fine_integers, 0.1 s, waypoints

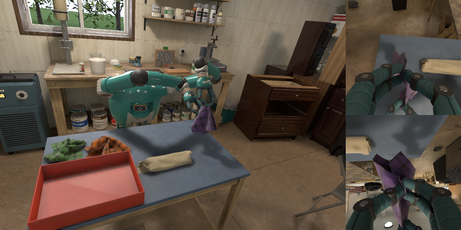R 499 241 202, 87 12 -49, -11 99 5, 0, tips 0 -6 143, 12 7 144, -12 5 145. L 565 243 288, 58 1 -82, 2 -100 -1, 0, tips 0 7 143, 12 -7 145, -12 -8 145. Base. Camera 1330 -352 689, -79 40 -46, 40 91 11
49877,24099,20196,-783,20797,1179,0,0,-627,14276,1151,652,14447,-1152,549,14538,56458,24251,28774,-29847,-229,-9467,0,0,692,14296,1151,-730,14492,-1152,-768,14513,0,0,0

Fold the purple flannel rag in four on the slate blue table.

48222,23811,21678,-803,22146,1335,0,0,954,13440,1151,-507,13921,-1151,-940,13800,56355,24035,28937,-30111,-215,-8509,0,0,-974,13389,1152,625,13861,-1152,681,13820,-48,8,0
